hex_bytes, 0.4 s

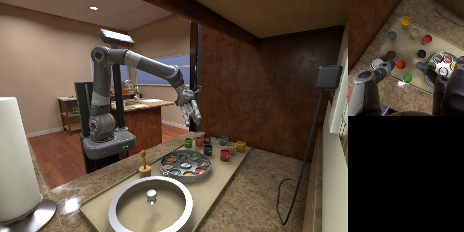R 127 219 800, 47 85 -24, -28 -12 -95, 54, tips 0 -40 176, 30 125 157, 0 37 178, -30 125 157. Camera 371, 0 24 97, 100 1 0

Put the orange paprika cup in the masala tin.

6B9774A4984B7F8753A4F800800800800800800800800800800800800
